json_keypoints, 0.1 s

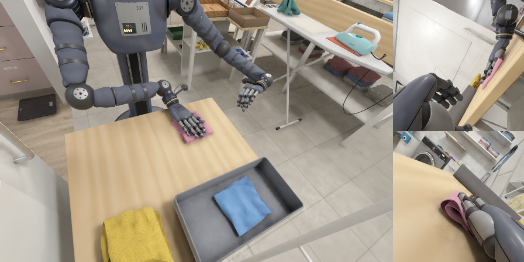R 487 102 752, 45 9 -89, 85 25 46, 30, tips 56 104 74, 27 143 97, 5 154 102, -18 145 98, -40 123 85. L 498 365 833, 52 -63 -57, 0 67 -74, 42, tips 15 -18 125, 21 -75 126, 4 -75 126, -12 -75 122, -28 -77 109. Base. Camera 926 -160 1389, -52 36 -77, 44 89 12
{"right": {"points": [432.9, 91.7, 858.7, 465.9, 96.3, 740.8, 508.4, 108.6, 763.6], "thumb": [55.9, 103.7, 74.2], "index": [26.9, 143.2, 96.7], "middle": [4.5, 153.6, 102.1], "ring": [-17.8, 144.8, 97.8], "little": [-40.0, 122.8, 85.2]}, "left": {"points": [435.3, 441.2, 902.3, 497.9, 386.2, 810.6, 497.9, 344.7, 856.2], "thumb": [15.1, -18.3, 124.6], "index": [20.7, -74.7, 125.8], "middle": [3.6, -75.3, 125.6], "ring": [-12.2, -75.5, 121.8], "little": [-27.6, -77.4, 109.0]}, "base": [0.0, 0.0, 0.000]}

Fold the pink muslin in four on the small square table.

{"right": {"points": [433.2, 90.4, 850.5, 466.2, 95.0, 732.6, 508.6, 107.4, 755.5], "index": [27.0, 143.4, 96.5], "ring": [-17.9, 144.9, 97.6]}, "left": {"points": [435.5, 447.4, 887.4, 498.9, 389.7, 798.0, 499.1, 349.8, 845.2], "thumb": [15.2, -18.1, 124.7], "index": [20.7, -74.8, 125.8], "middle": [3.6, -75.4, 125.5], "little": [-27.5, -77.6, 109.0]}}
